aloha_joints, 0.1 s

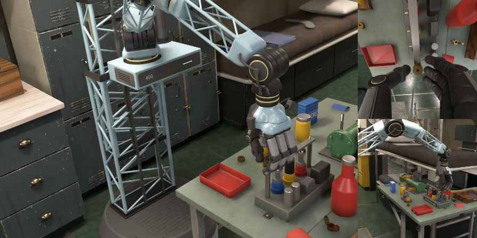R joints 32 54 36 74 -32 62 14, 857 -166 170, 0 0 -100, 99 -11 0, 33, tips 0 -29 176, 30 26 178, 0 27 178, -30 26 178. Torso joints 575. Camera 1500 -961 826, -70 55 -45, 65 76 -9
[0.555, 0.940, 0.626, 1.295, -0.564, 1.082, 0.249, 0.21, 0.000, -0.029, 0.176, 0.030, 0.026, 0.178, 0.000, 0.027, 0.178, -0.030, 0.026, 0.178, 0.575]

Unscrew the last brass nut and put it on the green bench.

[0.503, 0.913, 0.527, 1.295, -0.472, 1.056, 0.615, 0.21, 0.000, -0.029, 0.176, 0.030, 0.026, 0.178, 0.000, 0.026, 0.178, -0.030, 0.026, 0.178, 0.575]
